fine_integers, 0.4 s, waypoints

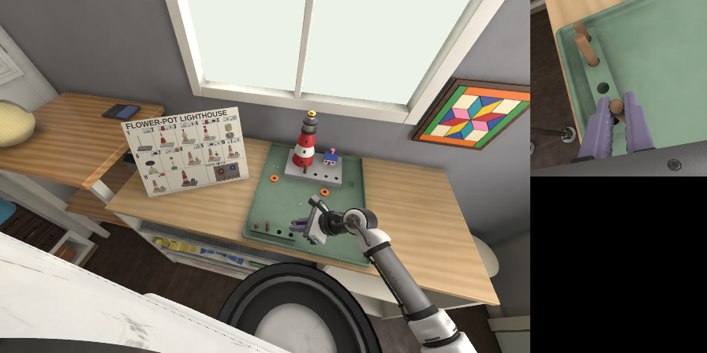R 551 26 71, 6 69 -72, 100 -9 0, 12. Base. Camera 241 25 697, 60 20 -78, 32 -95 0
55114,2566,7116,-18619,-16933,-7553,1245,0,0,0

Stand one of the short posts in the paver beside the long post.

70964,-809,9975,-20445,-15393,-8283,0,1,0,0
